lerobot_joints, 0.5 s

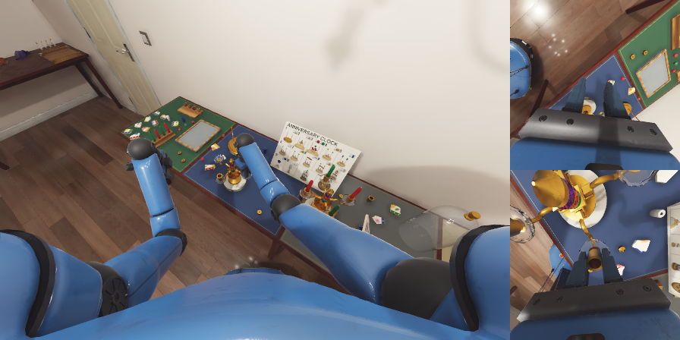R joints -26 39 59 0 -98 163, 601 37 959, 0 0 -100, 68 -74 0, 27. L joints 20 20 109 0 -111 -101, 545 385 1058, 28 10 -95, 95 14 29, 35. Torso joints 765. Base. Head -1 54. Camera 103 0 1681, 58 -1 -81, -1 -100 0
{"right_j1.pos": -25.8, "right_j2.pos": 39.4, "right_j3.pos": 58.9, "right_j4.pos": 0.1, "right_j5.pos": -98.2, "right_j6.pos": 163.2, "right_grip.pos": 28, "left_j1.pos": 20.1, "left_j2.pos": 19.8, "left_j3.pos": 109.1, "left_j4.pos": 0.1, "left_j5.pos": -111.5, "left_j6.pos": -100.9, "left_grip.pos": 37, "t1.pos": 765.5, "forward.pos": 0.0, "left.pos": 0.0, "turn_left.pos": 0.0, "pan.pos": -0.6, "tilt.pos": 54.4}

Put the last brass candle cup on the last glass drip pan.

{"right_j1.pos": -25.8, "right_j2.pos": 39.8, "right_j3.pos": 62.1, "right_j4.pos": 0.1, "right_j5.pos": -101.8, "right_j6.pos": 163.0, "right_grip.pos": 37, "left_j1.pos": 20.1, "left_j2.pos": 19.7, "left_j3.pos": 109.2, "left_j4.pos": 0.1, "left_j5.pos": -111.5, "left_j6.pos": -100.9, "left_grip.pos": 37, "t1.pos": 765.6, "forward.pos": 0.0, "left.pos": -0.1, "turn_left.pos": 0.0, "pan.pos": -0.5, "tilt.pos": 54.4}
